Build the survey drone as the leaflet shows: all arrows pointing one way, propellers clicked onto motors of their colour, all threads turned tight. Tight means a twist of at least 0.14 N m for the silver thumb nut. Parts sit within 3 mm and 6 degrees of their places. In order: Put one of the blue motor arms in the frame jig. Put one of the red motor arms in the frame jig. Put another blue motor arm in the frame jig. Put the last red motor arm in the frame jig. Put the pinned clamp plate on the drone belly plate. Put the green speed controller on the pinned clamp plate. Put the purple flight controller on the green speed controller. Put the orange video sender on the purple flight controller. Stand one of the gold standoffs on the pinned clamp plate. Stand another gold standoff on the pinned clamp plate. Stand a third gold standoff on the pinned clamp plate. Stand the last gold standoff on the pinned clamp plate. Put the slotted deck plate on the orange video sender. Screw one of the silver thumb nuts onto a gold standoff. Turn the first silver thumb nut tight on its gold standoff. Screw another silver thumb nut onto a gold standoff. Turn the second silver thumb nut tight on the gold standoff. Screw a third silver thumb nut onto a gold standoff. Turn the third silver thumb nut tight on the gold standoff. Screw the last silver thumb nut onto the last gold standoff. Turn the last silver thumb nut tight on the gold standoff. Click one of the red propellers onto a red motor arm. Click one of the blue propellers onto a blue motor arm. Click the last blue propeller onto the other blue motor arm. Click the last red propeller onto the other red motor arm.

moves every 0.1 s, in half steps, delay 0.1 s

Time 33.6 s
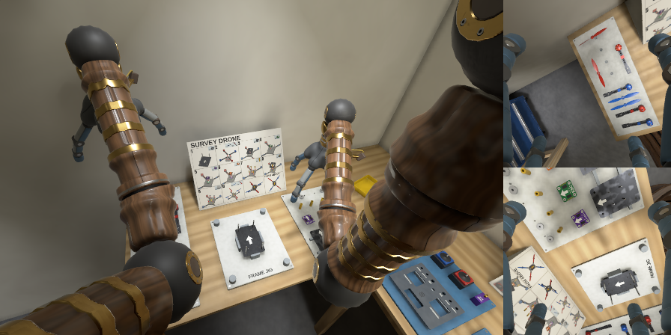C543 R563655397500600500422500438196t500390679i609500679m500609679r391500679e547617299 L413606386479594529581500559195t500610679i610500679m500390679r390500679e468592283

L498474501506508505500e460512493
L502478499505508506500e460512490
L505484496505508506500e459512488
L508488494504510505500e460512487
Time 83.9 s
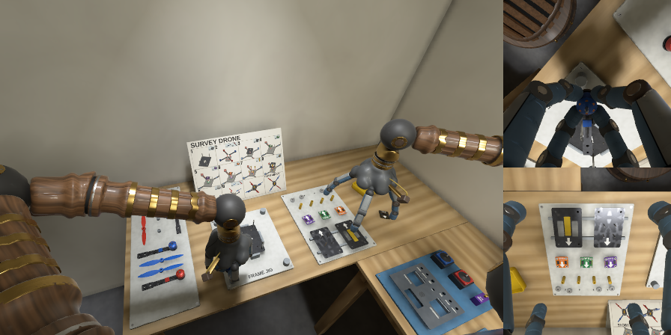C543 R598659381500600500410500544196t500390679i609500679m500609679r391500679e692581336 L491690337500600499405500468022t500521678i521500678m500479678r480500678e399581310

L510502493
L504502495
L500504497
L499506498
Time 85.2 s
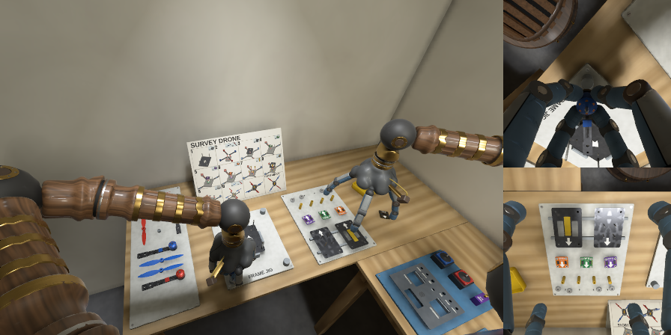C543 R598659381500600500410500544196t500390679i609500679m500609679r391500679e692581336 L493694337500600499405500468022t500521678i521500678m500479678r480500678e400584312

L499530498
L499538498e506522505
L498538497
L500530497502502499500
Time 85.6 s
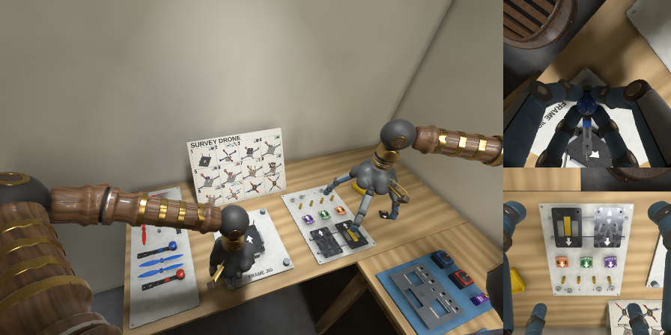C543 R598659381500600500410500544196t500390679i609500679m500609679r391500679e692581336 L493702337500600499405500468022t500521678i521500678m500479678r480500678e401589312

L498518497502504499500
L494508499501504502500
hold
L499502498
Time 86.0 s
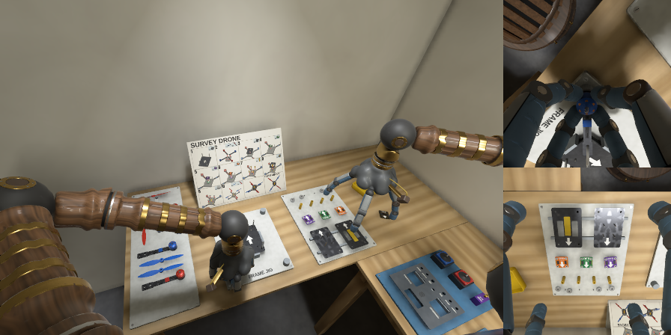C543 R598659381500600500410500544196t500390679i609500679m500609679r391500679e692581336 L492705337500600499405499470022t500521678i521500678m500479678r480500678e402590313

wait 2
Lt500492496i489499494m500512494r510499495
Lt500501500i499500500m500501500r501500500
Li501500500m500499500r499500500
Lt500502500i501500500m500499500r498500500
Li502500499m500498499r498500499
Lt500502500i502500500m500498500r497500500
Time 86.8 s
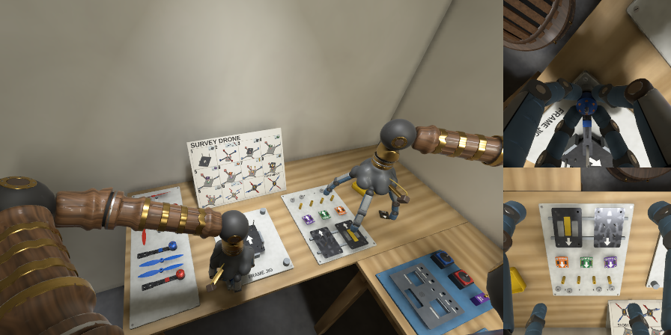C543 R598659381500600500410500544196t500390679i609500679m500609679r391500679e692581336 L492705337500600500405499470027t500523678i524500679m500477678r477500678e402591313

Lt500508500i507500500m500492500r493500500
Lr493500501
Lt500505500
hold
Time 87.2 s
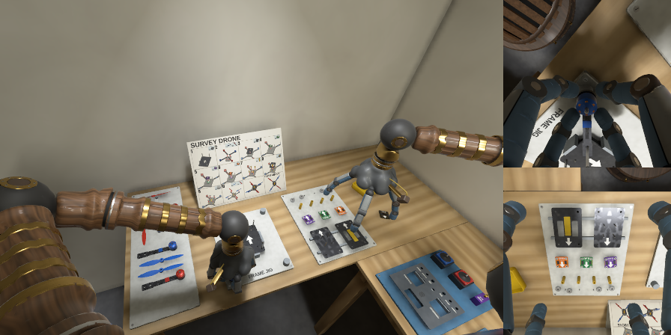C543 R598659381500600500410500544196t500390679i609500679m500609679r391500679e692581336 L492705337500600500405499470041t500530678i530500678m500470678r471500678e402591313

L498490497
L496476498500496500500r499500500
L489464498500484500500
L477454500502466499500
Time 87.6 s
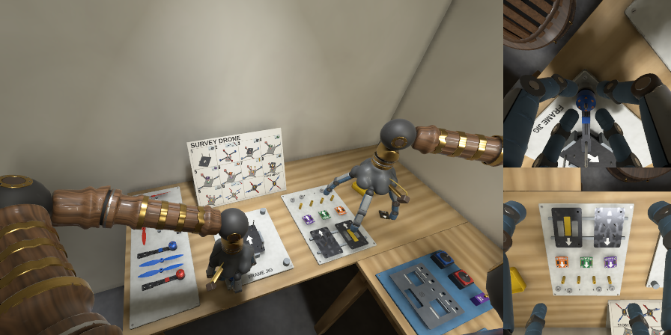C543 R598659381500600500410500544196t500390679i609500679m500609679r391500679e692581336 L491700337499600499406499465042t500531678i531500679m500469679r470500679e400588311

L464458499502444499500e466486461
L453470500500424500500e463498453
L446482501500414500500e462514446
L444492502500412500500e463522443
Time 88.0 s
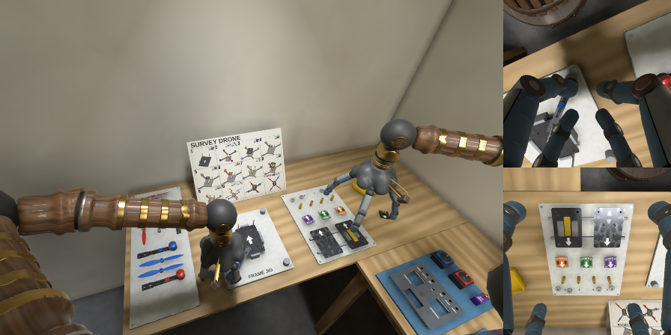C543 R598659381500600500410500544196t500390679i609500679m500609679r391500679e692581336 L482693338500600500438500422042t500531678i531500679m500469679r470500679e391588300

L446498501500412500500e468528444
L446502501500412500500e471528444
L446506501500412500500e474530445
L444510502501412502500e477534445
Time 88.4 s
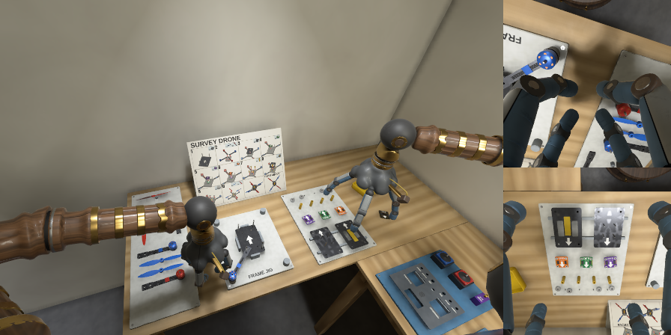C543 R598659381500600500410500544196t500390679i609500679m500609679r391500679e692581336 L470694338500600500501500400042t500531678i531500679m500469679r469500679e384594287

L444512502501410502500e479534446
L446512501500410500500e484538445
L447514499500414500500e488540447
L448514501501416502500e490538450
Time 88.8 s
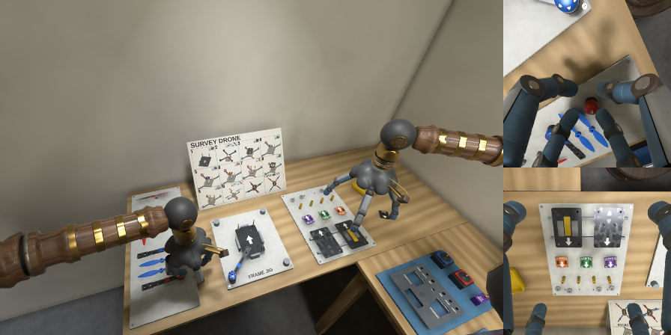C543 R598659381500600500410500544196t500390679i609500679m500609679r391500679e692581336 L458697339500600499564499423042t500531678i531500679m500469679r469500679e380602274

L453514500501424502500e493534458
L463512500500438500500
L473510500500456500500
L482506499501472502500
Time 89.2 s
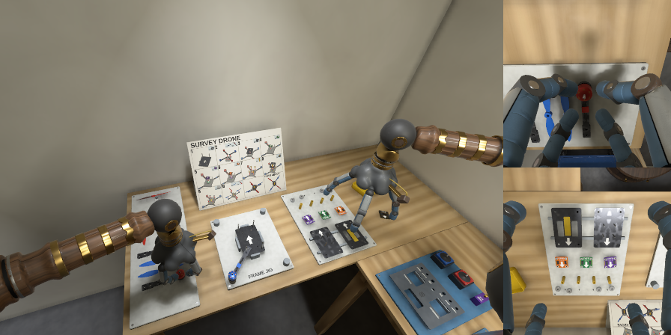C543 R598659381500600500410500544196t500390679i609500679m500609679r391500679e692581336 L449700340501600499593499462042t500531678i531500679m500469679r469500679e379609265

L490502500501486502500
hold
hold
hold
L500512497500500500500
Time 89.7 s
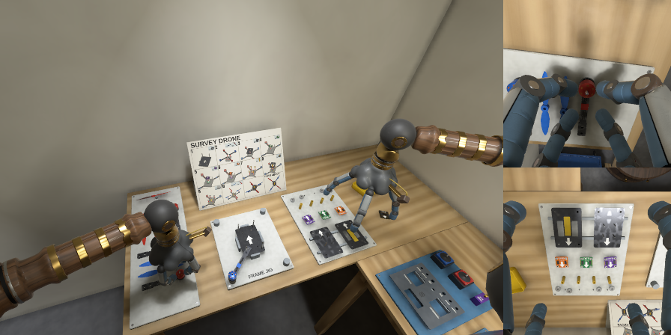C543 R598659381500600500410500544196t500390679i609500679m500609679r391500679e692581336 L448700340500600500595500468042t500531678i531500679m500469679r469500679e379610264

L500528497
L500538497e507518502
L499540498e506518501
L499532498e505514504
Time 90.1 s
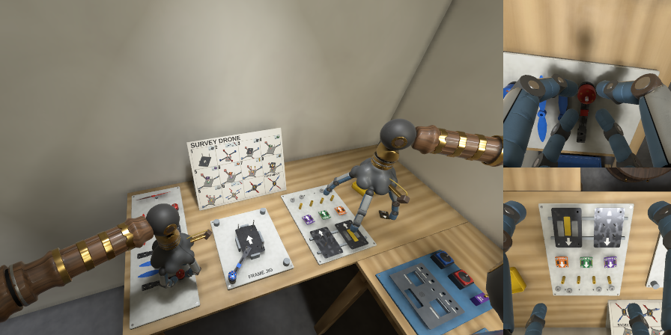C543 R598659381500600500410500544196t500390679i609500679m500609679r391500679e692581336 L448706340500600499595500468042t500531678i531500679m500469679r469500679e380614265

L500520497
hold
L500500497
Lt500498500i498500500m500502500r502500500
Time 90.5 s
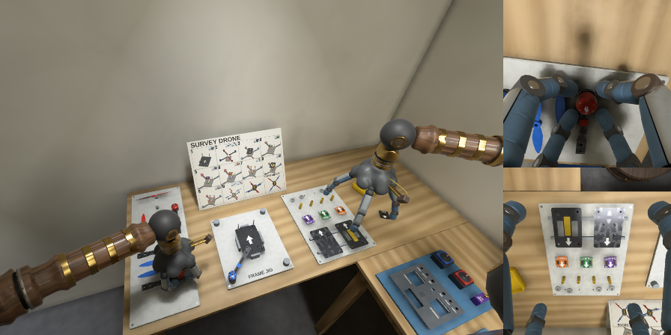C543 R598659381500600500410500544196t500390679i609500679m500609679r391500679e692581336 L448710340500600499595500468042t500531678i531500679m500469679r469500679e381615265

Lt500496500i496500500m500504500r504500500
Li496500500r504500500
Lt500496500i495500500m500504500r505500500
Lt500496500i495500500m500504500r505500500
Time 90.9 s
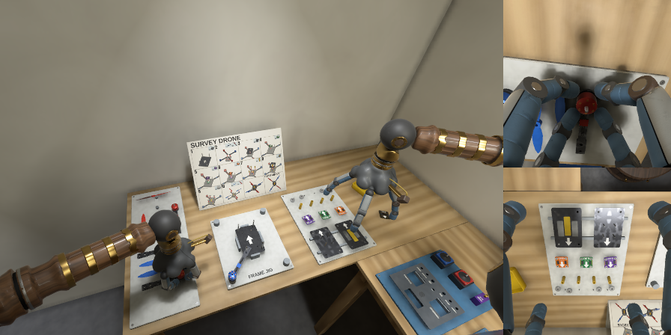C543 R598659381500600500410500544196t500390679i609500679m500609679r391500679e692581336 L448710340500600500595500468034t500526678i527500679m500473679r473500679e381615265

Lt500496500i495500500m500504500r505500500
Lt500496500i495500500m500505500r505500500
Lt500496500i495500500m500505500r505500500
Lt500496500i499500500m500505500r501500500
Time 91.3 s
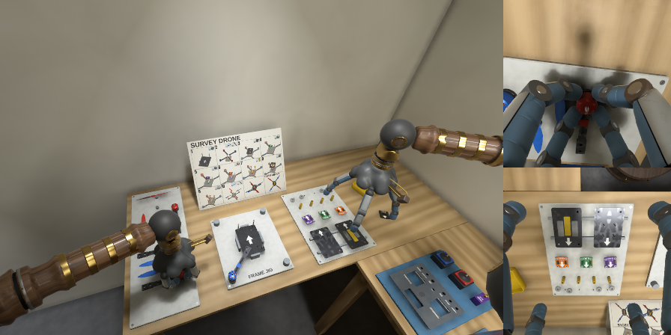C543 R598659381500600500410500544196t500390679i609500679m500609679r391500679e692581336 L448710340500600500595500468025t500522679i522500680m500477679r478500680e381615265

Lt500498498i495500497m500504497r505500497
Lt500492495i486500492m500513492r514500492
Lt500487492i478500487m500521487r522500487
Lt500485492i477500486m500522487r523500486
Lt500486492i477499487m500521488
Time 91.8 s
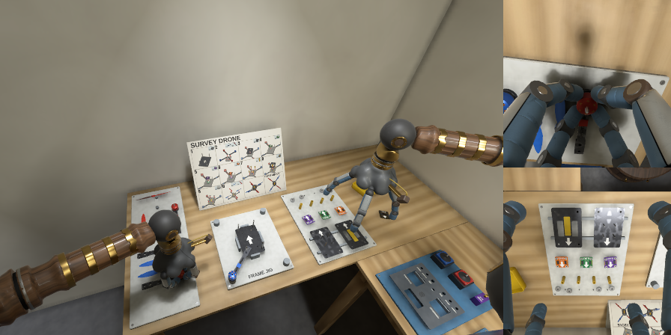C543 R598659381500600500410500544196t500390679i609500679m500609679r391500679e692581336 L448710340500600500595500468022t500520678i521501678m500479678r479500678e381615265

Li478499487r522500487
hold
hold
L503484498
L513468500500502500500
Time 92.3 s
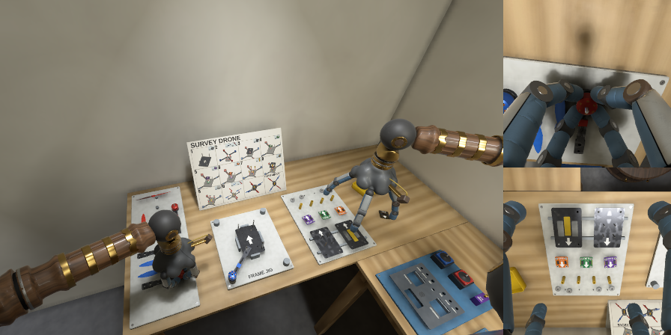C543 R598659381500600500410500544196t500390679i609500679m500609679r391500679e692581336 L448710340500600499595500468022t500520677i521500678m500479678r480500678e381614265

L539458506500510500500
L568454511500516500500e517488562
L594456515501522502500e526488585
L605462517501526502500e537492597
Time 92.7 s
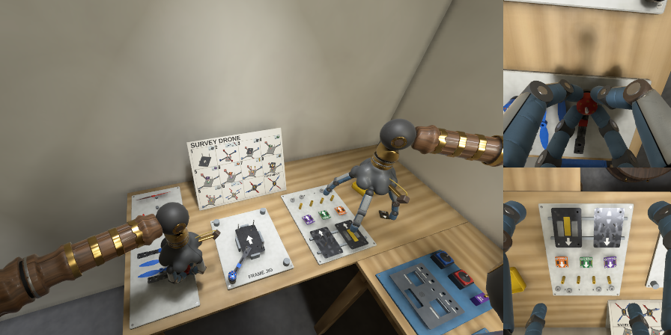C543 R598659380500600500410500544196t500390679i609500679m500609679r391500679e692581336 L459701342500600500592500460022t500520677i521500678m500479678r480500678e384612277

L610466517500526500500e548498601
L610470517500526500500e555498601
L612474516500526500500e564502599
L612478516500526500500e572504596
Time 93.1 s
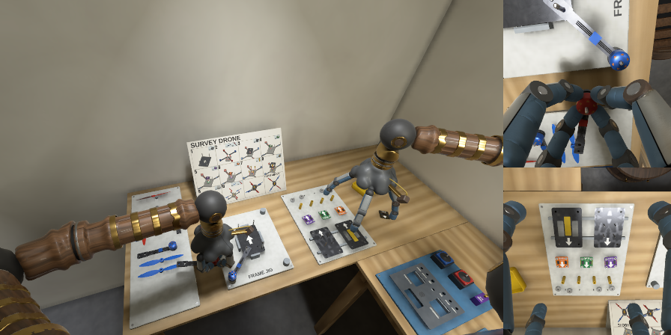C543 R598659381500600500410500544196t500390679i609500679m500609679r391500679e692581336 L484694346499600500582501442022t500520677i521500678m500479678r480500678e396611299

L610480517499526498500e577500593
L610482517499528498500e583500588
L610484517502528499500e588500581
L613486518502526499500e592498576
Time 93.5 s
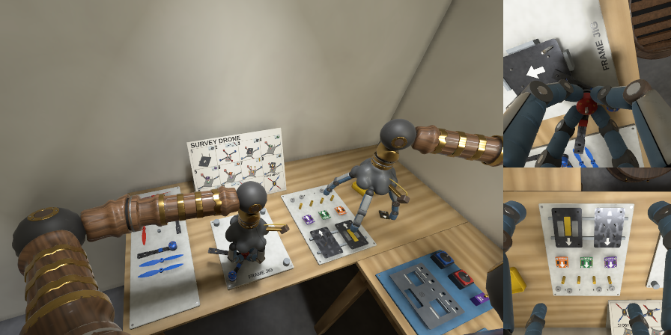C543 R598659381500600500410500544196t500390679i609500679m500609679r391500679e692581336 L509690351499600499568500426022t500520677i521500678m500479678r480500678e414611319

L612490516502526499500e595494571
L606492515502526499500e593496561
L590498513502522499500e582500546
L570502510502518499500e567502533
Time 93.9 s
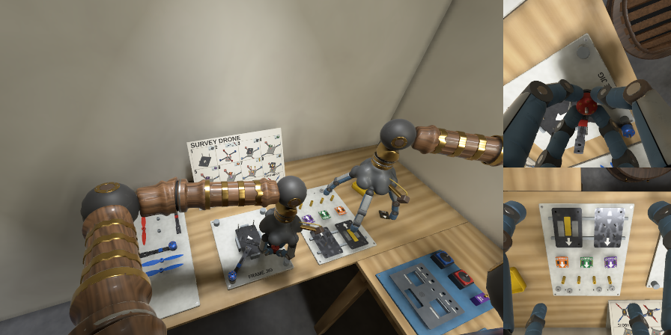C543 R598659381500600500410500544196t500390679i609500679m500609679r391500679e692581336 L533688355498600500552501414022t500520677i521500678m500479678r480500678e435610333

L546506505500512497500e544504519
L526508501500506497500
L509506498
hold
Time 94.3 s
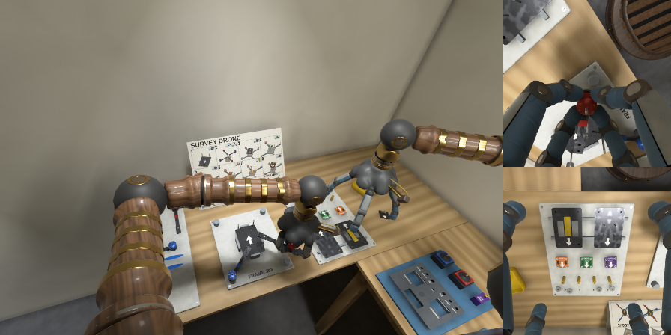C543 R598659381500600500410500544196t500390679i609500679m500609679r391500679e692581336 L543690357499600500545500411022t500520677i521500678m500479678r480500678e442611336

hold
hold
L494498489
L490500480
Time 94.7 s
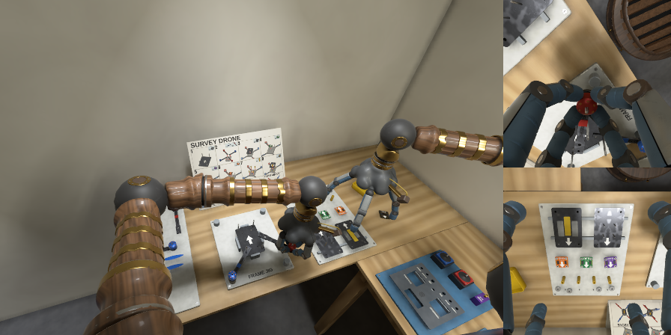C543 R598659381500600500410500544196t500390679i609500679m500609679r391500679e692581336 L543690356499600500545500411022t500520677i521500678m500479678r480500678e441611335

L490500480501500502500
L493500488
L496502495
L499504496
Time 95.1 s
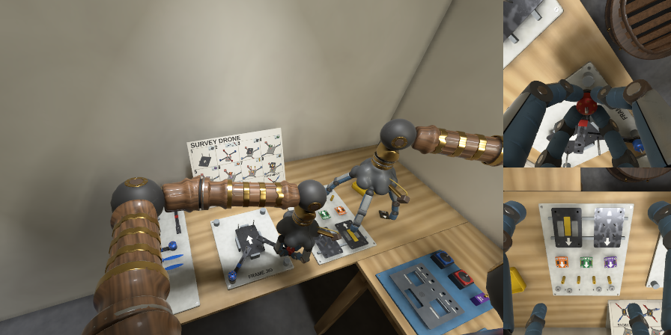C543 R598659381500600500410500544196t500390679i609500679m500609679r391500679e692581336 L541691354499600500545501411022t500520677i521500678m500479678r480500678e440611335

L499506496
L499506498
L499506498
L498506497m499521488r522501488
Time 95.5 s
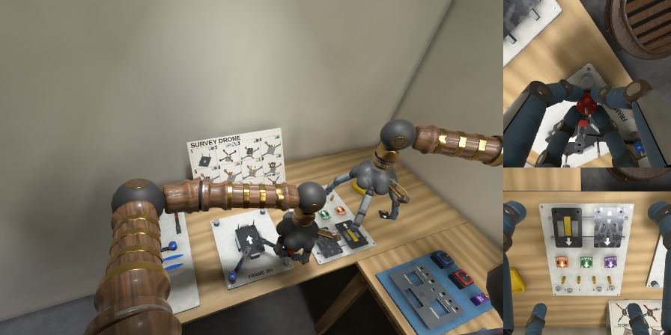C543 R598659381500600500410500544196t500390679i609500679m500609679r391500679e692581336 L541692354499600500545501411022t500520677i521500678m500479678r480500678e440612335

L498504497
hold
hold
L499508496
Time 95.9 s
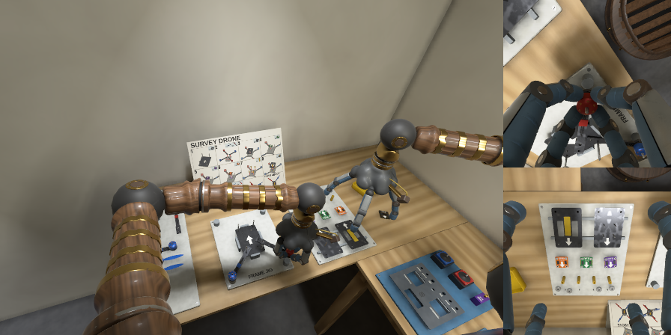C543 R598659381500600500410500544196t500390679i609500679m500609679r391500679e692581336 L541693354499600500545501411022t500520677i521500678m500479678r479500678e440613334

L499520496
L499534498e505514496
L499540498e505516496
L499536496e504518495
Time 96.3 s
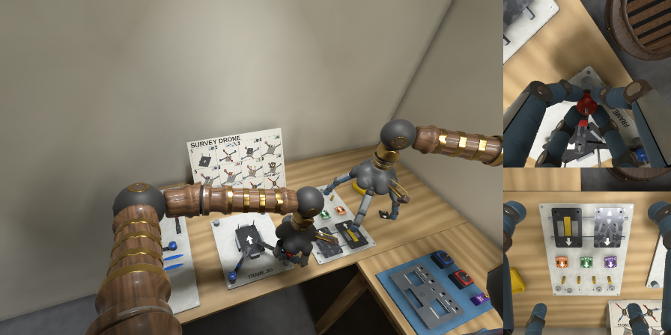C543 R598659381500600500410500544196t500390679i609500679m500609679r391500679e692581336 L541699354498600500545501411022t500520677i521500678m500479678r479500678e441616334

L498528494e502514496
L496514495502504499500
L497506492500508500500
hold
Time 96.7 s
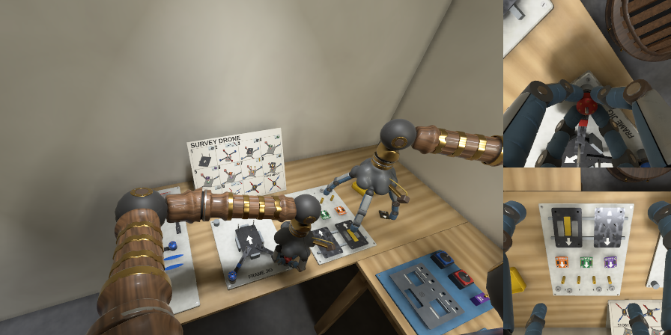C543 R598659381500600500410500544196t500390679i609500679m500609679r391500679e692581336 L541704353499600500543501410022t500520677i521500678m500479678r480500678e441618333

L498500497
hold
L498500497
Lt500490494i483499491m499516491r517501490
Lt500497498i494500497m500506497r506500497
Lt500501500i501500500m500499500r499500500
Lt500501500i501500500r499500500
Lt500502500i502500500m500498500r498500500
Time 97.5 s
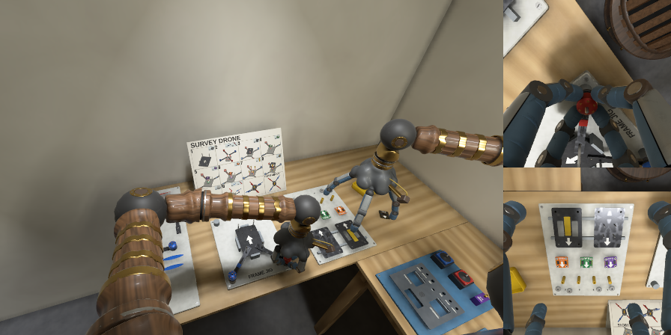C543 R598659381500600500410500544196t500390679i609500679m500609679r391500679e692581336 L540704353498600500542501409025t500522678i522500678m500477678r478500679e441617333

Lt500502500i502500500m500498500r498500500
Lt500506500i506500500m500494500r493500500
Lt500507500i507500500m500493500r493500500
Lt500506500r494500500
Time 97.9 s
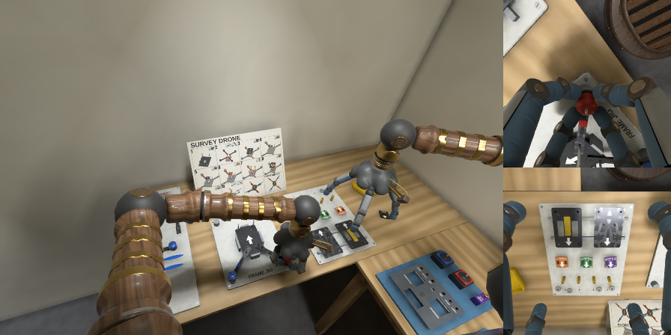C543 R598659381500600500410500544196t500390679i609500679m500609679r391500679e692581336 L540705352498600500542501409035t500527678i527500678m500473678r473500678e441618333

Lt500503501m500497501
L499496498
L496484498
L489466498502498499500
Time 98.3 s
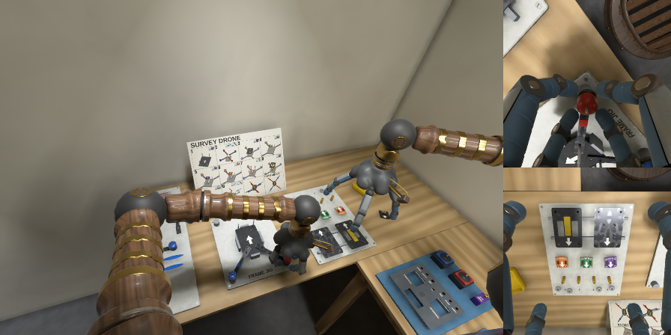C543 R598659381500600500410500544196t500390679i609500679m500609679r391500679e692581336 L540703353498600500542501409041t500530679i530500678m500469679r470500679e440617333

L470446503502496499500
L446434505500494500500e452464489
L419442508500490500500e429462475
L398460511500486500500e416468461
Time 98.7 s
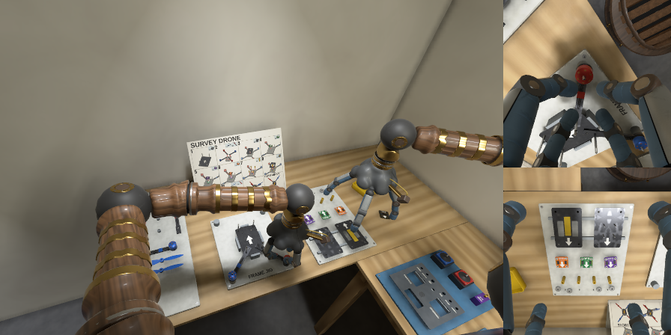C543 R598659381500600500410500544196t500390679i609500679m500609679r391500679e692581336 L529691354499600501547501411041t500530679i530500678m500470679r470500679e429610329

L387478512497486500500e411480447
L384490512497486500500e416486441
L385500513500484500500e425490439
L385504513501484502500e428490437
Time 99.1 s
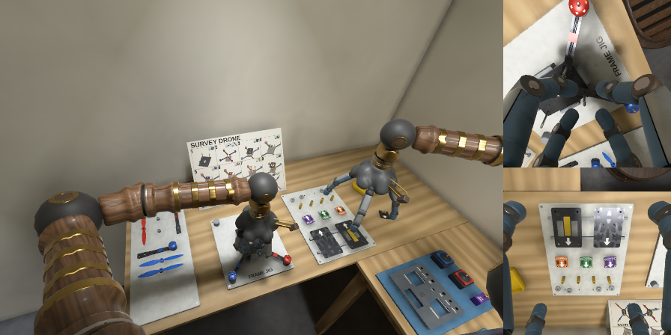C543 R598659381500600500410500543196t500390679i609500679m500609679r391500679e692581336 L504688357500600500556500417041t500530679i530500678m500470679r470500679e409607316

L384508512500486503500e434492435
L386510511498486501500e441494434
L387514512500484500500e445496433
L385518513500484500500e452498436
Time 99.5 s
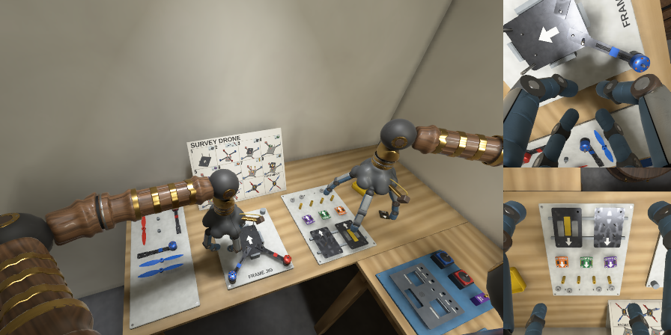C543 R598659381500600500410500544196t500390679i609500679m500609679r391500679e692581336 L478691361500600500566500424041t500530679i530500678m500470679r470500679e395605300

L385518513500486500500e459498438
L387520512501486502500e464498442
L388522511501486502500e471500447
L394522512501486502500e476504451
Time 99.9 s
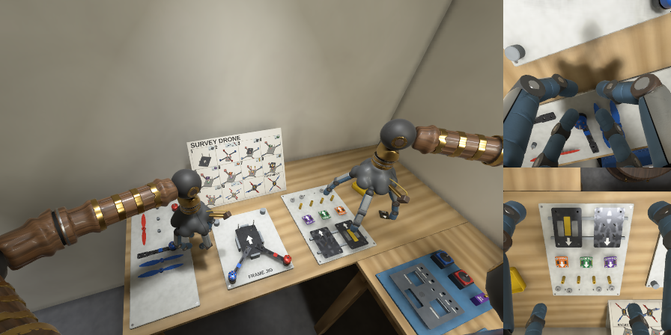C543 R598659381500600500410500544196t500390679i609500679m500609679r391500679e692581336 L453696364500600500573500432041t500530679i530500678m500470679r470500679e386605287

L407520509500488500500e482502463
L425518506500490500500
L449510505501494502500
L470504503501496502500
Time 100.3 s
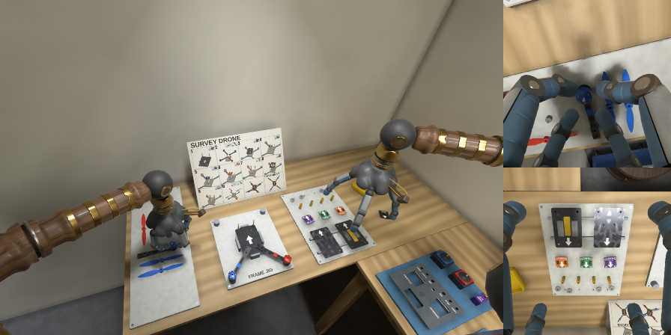C543 R598659381500600500410500544196t500390679i609500679m500609679r391500679e692581336 L436700366500600500578500438041t500530679i530500678m500470679r470500679e383606279

L487502500
hold
hold
hold
L500512497
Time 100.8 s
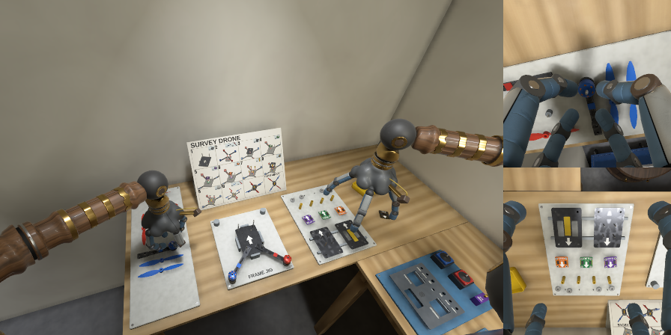C543 R598659381500600500410500544196t500390679i609500679m500609679r391500679e692581336 L435700366500600500579500438041t500530679i530500678m500470679r470500679e383606279

L502528499
L502538499
L500538497e509516508
L500530497
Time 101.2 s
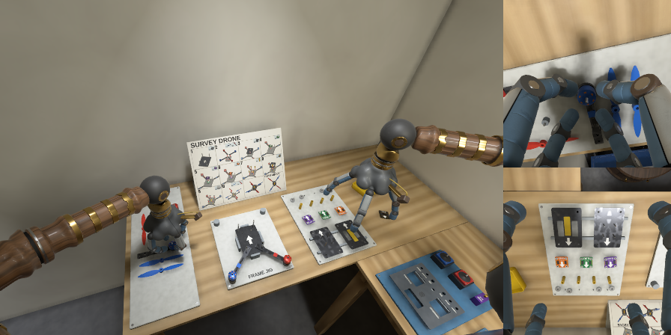C543 R598659381500600500410500544196t500390679i609500679m500609679r391500679e692581336 L435708366500600500579500438041t500530679i530500678m500470679r470500679e384610279

L499518498
L500508497
hold
hold
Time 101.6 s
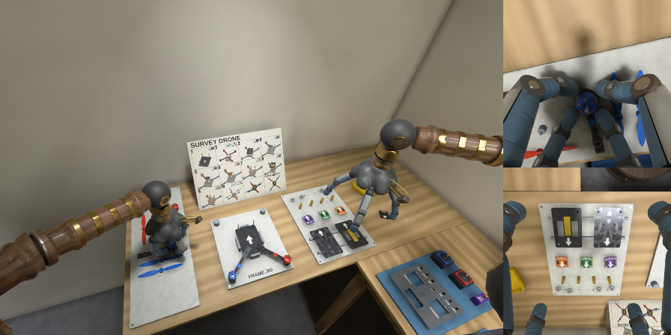C543 R598659381500600500410500544196t500390679i609500679m500609679r391500679e692581336 L435710366500600500579500438041t500530679i530500678m500470679r470500679e385611279

Lt500498500i498500500m500503500r502500500
Lt500495500i496500500m500505500r504500500
Lm500505500
Lt500495500i496500500m500506500r504500500
Lt500495500i496500500m500506500r504500500
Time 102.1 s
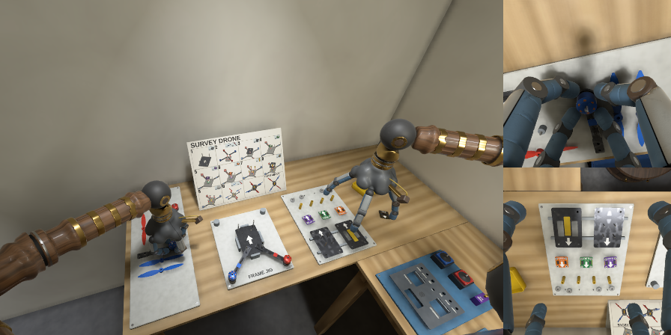C543 R598659381500600500410500544196t500390679i609500679m500609679r391500679e692581336 L435710366500600500579500438031t500525679i527500679m500474679r473500679e385611279

Li496500500m500506499r504500500
Lt500495500i496500500m500506499r505500500
L499500498t500501500i495500500m500501499r505500500
Li495500500r505500500
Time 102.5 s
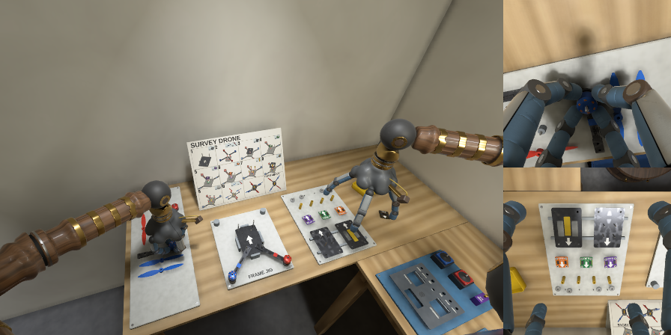C543 R598659381500600500410500544196t500390679i609500679m500609679r391500679e692581336 L435710366500600500579500438024t500522679i523500679m500478680r478500679e385611279

Lt500496498i496500498m500506497r504500498
Lt500489495i488500493m500515493r512500493
Lt500483492i480500487m500523488r520500487
Lt500483491i477500486m500524486r523500486
Li478500487
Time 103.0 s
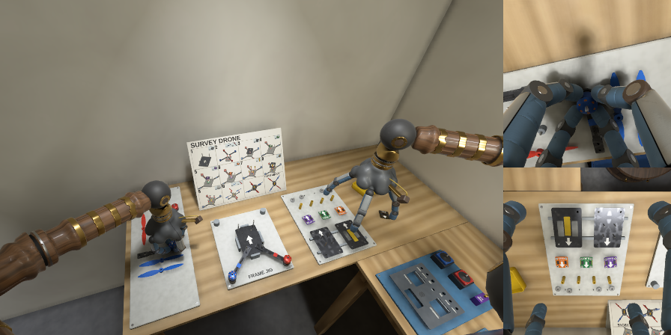C543 R598659381500600500410500544196t500390679i609500679m500609679r391500679e692581336 L435710366500600500579500438021t500521678i521500678m500480678r480500678e385611279

Lm500524486
Lr521500487
hold
L502496499
L504482499500498500500
L512468503500496500500
L538458517500490500500
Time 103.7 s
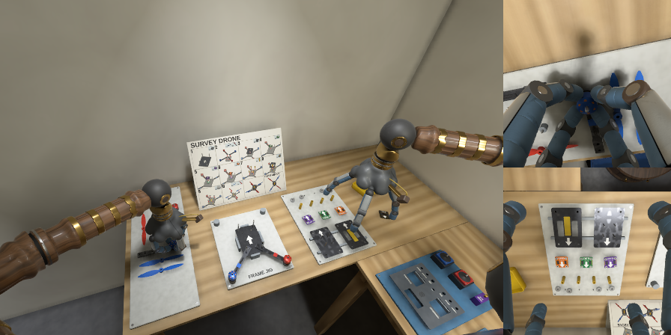C543 R598659381500600500410500544196t500390679i609500679m500609679r391500679e692581336 L436707367500600500580500440021t500521678i521500678m500480678r480500678e385610280

L564452529500484500500e523490555
L587456540500478500500e537494572
L601462545500474500500i479499488e547498583
L604468545500474500500e556504585
